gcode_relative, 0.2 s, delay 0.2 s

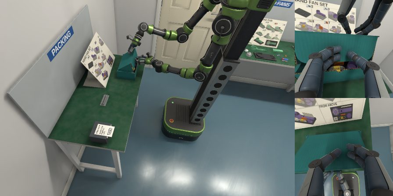R 673 -39 182, 42 1 -91, 2 -100 0, 13, tips 0 -16 145, 12 14 146, -12 16 147. L 601 -2 145, 97 -16 -19, -16 -99 3, 13, tips 0 16 145, 12 -14 146, -12 -14 146. Base. Camera 410 1179 1083, 3 -63 -78, -99 -14 8

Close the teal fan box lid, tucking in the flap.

T1 G91 G1 X-4.4 Y-0.6 Z-8.9 A0.2 B2.4 C0.0 S12.9
T1 M100 (middle) 0.0 -0.1 0.9
T2 G91 G1 X-3.5 Y-0.4 Z-10.6 A0.3 B-2.3 C0.1 S14.1
